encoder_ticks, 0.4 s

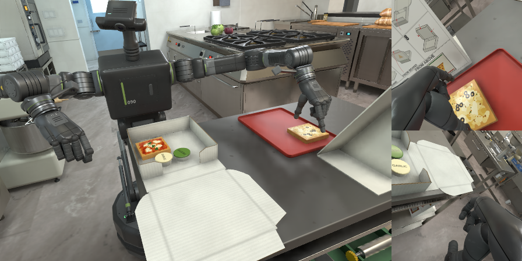R joints 131 57 -106 101 100 -55 6, 572 -221 940, 7 1 -100, 80 60 6, 27, tips 16 18 106, 16 76 107, 6 44 74, -10 40 66, -22 39 60. L joints 121 72 -97 81 87 -65 11, 590 492 906, 0 0 -100, -100 -3 0, 72, tips 15 12 123, 15 -106 124, 6 -43 74, -9 -40 66, -22 -39 59. Torso joints 145. Base. Camera 1168 -99 1279, -85 28 -46, 34 94 -6
3540,2697,845,3196,3186,1419,2122,27,16,18,106,16,76,107,6,44,74,-10,40,66,-22,39,60,3420,2869,950,2968,3036,1311,2178,72,15,12,123,15,-106,124,6,-43,74,-9,-40,66,-22,-39,59,145,0,0,2048

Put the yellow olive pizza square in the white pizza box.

3540,2696,845,3196,3186,1419,2122,28,17,17,106,16,76,107,6,44,75,-10,40,66,-21,39,60,3404,2878,947,2978,3036,1330,2175,72,15,12,123,15,-106,124,6,-44,74,-9,-40,65,-21,-40,59,145,0,0,2048
